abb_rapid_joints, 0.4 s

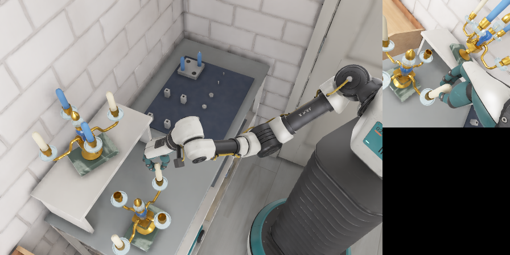R joints 45 12 79 -8 -89 30, 619 -373 270, 5 4 -100, 80 -60 2, 13, tips 15 33 125, 24 60 126, 6 61 125, -10 42 56, -22 41 51. Torso joints 458. Base. Camera 799 157 1272, -29 -50 -82, -85 52 -1
MoveAbsJ [45.2,11.9,78.6,-7.6,-89.4,29.9], vmax, fine, tool0;
g_MoveTo 12.9;
Set_thumb [14.8,32.6,124.7];
Set_index [24.2,59.9,126.2];
Set_middle [6.2,61.0,125.4];
Set_ring [-9.8,42.0,56.1];
Set_little [-21.6,41.4,51.0];
Set_torso [458.2];
Set_base [0.0,0.0,0.0];

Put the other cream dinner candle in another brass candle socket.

MoveAbsJ [44.6,12.0,78.4,-7.6,-88.7,30.2], vmax, fine, tool0;
g_MoveTo 0.0;
Set_thumb [16.0,44.8,121.6];
Set_index [22.8,52.6,123.7];
Set_middle [6.0,55.8,123.5];
Set_ring [-10.0,41.8,56.2];
Set_little [-21.1,40.8,51.3];
Set_base [0.0,-0.2,0.0];
